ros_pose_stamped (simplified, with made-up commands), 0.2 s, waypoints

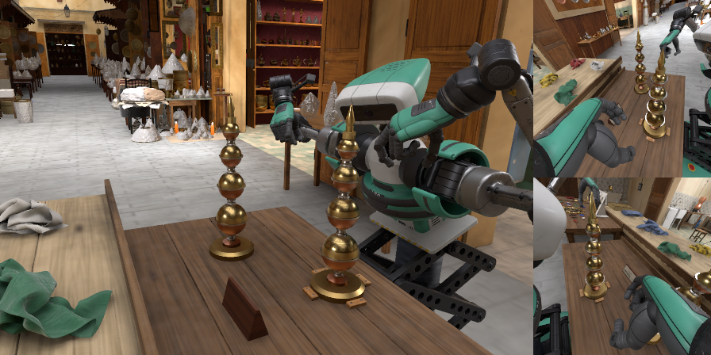R 364 -149 331, -30 30 -91, 71 70 -1, 23, tips 16 20 107, 16 74 107, 7 44 74, -10 40 66, -21 39 59. L 412 341 405, -30 -29 -91, -70 71 0, 48, tips 15 -15 124, 24 -78 125, 6 -78 126, -10 -40 66, -21 -39 60. Base. Camera 950 877 578, -41 -87 -29, -91 42 2
right_pose: {position: {x: 0.3640, y: -0.1495, z: 0.3314}, orientation: {x: -0.377, y: -0.901, z: -0.080, w: 0.201}}
right_gripper: {position: 0.0234}
right_thumb: {thumb_x: 0.0161, thumb_y: 0.0203, thumb_z: 0.1068}
right_index: {index_x: 0.0165, index_y: 0.0736, index_z: 0.1073}
right_middle: {middle_x: 0.0065, middle_y: 0.0438, middle_z: 0.0743}
right_ring: {ring_x: -0.0098, ring_y: 0.0403, ring_z: 0.0657}
right_little: {little_x: -0.0215, little_y: 0.0392, little_z: 0.0594}
left_pose: {position: {x: 0.4117, y: 0.3407, z: 0.4053}, orientation: {x: 0.370, y: -0.904, z: 0.080, w: 0.198}}
left_gripper: {position: 0.0477}
left_thumb: {thumb_x: 0.0147, thumb_y: -0.0155, thumb_z: 0.1242}
left_index: {index_x: 0.0238, index_y: -0.0785, index_z: 0.1254}
left_middle: {middle_x: 0.0061, middle_y: -0.0779, middle_z: 0.1255}
left_ring: {ring_x: -0.0097, ring_y: -0.0400, ring_z: 0.0661}
left_little: {little_x: -0.0210, little_y: -0.0387, little_z: 0.0598}
base: {forward: 0.0000, left: 0.0000, turn_left: 0.000}

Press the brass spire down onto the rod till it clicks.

finished: true
